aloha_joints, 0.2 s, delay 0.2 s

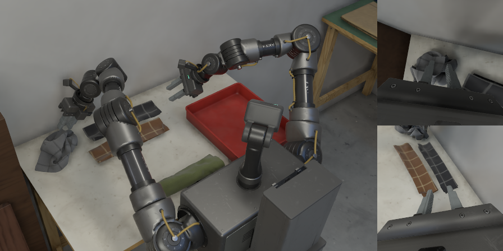R joints 136 36 -111 117 -44 5 -73, 553 -107 148, 51 49 -71, 86 -37 36, 35. L joints 119 -6 -142 46 -82 26 -51, 706 246 65, 25 48 -84, 4 -87 -49, 29. Torso joints 455. Base. Camera -474 658 1212, 56 -46 -69, -61 -79 3
[2.070, -0.112, -2.481, 0.796, -1.438, 0.462, -0.894, 0.26, 2.366, 0.625, -1.945, 2.047, -0.760, 0.085, -1.283, 0.32, 0.455, 0.000, 0.000, 0.000]

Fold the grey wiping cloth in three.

[2.088, -0.068, -2.430, 0.902, -1.409, 0.376, -0.826, 0.26, 2.366, 0.625, -1.945, 2.047, -0.760, 0.085, -1.282, 0.32, 0.455, 0.000, 0.000, 0.000]
